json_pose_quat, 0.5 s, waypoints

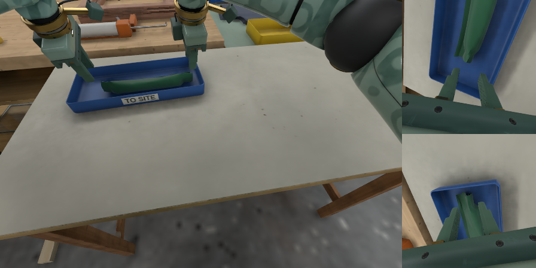R 683 -19 96, 29 4 -96, -94 -16 -29, 34. L 644 250 97, 29 3 -96, -94 -16 -29, 35. Base. Head -5 52. Camera 211 -6 355, 61 -5 -79, -9 -100 0
{"right": {"position": [0.683, -0.019, 0.096], "rotation": [0.109, -0.754, 0.640, -0.099], "gripper": 0.034}, "left": {"position": [0.644, 0.250, 0.097], "rotation": [0.107, -0.753, 0.641, -0.103], "gripper": 0.035}, "base": [0.000, 0.000, 0.000], "head": [-0.086, 0.907]}

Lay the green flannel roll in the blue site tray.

{"right": {"position": [0.650, -0.044, 0.134], "rotation": [0.109, -0.754, 0.640, -0.097], "gripper": 0.040}, "left": {"position": [0.606, 0.265, 0.135], "rotation": [0.106, -0.754, 0.640, -0.103], "gripper": 0.040}}
